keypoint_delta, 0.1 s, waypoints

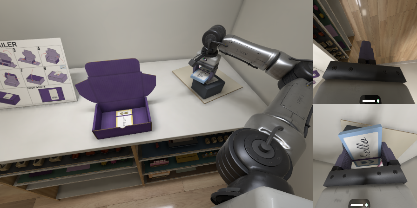R 228 408 571, 0 100 1, -74 0 67, 74. L -308 382 -84, 0 100 0, -28 0 -96, 0. Base. Head -72 48. Camera 536, 0 74 67, 100 0 0

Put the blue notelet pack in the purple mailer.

R478501477501500505497501486 L501502501500501499501501499 B500500500 E505501
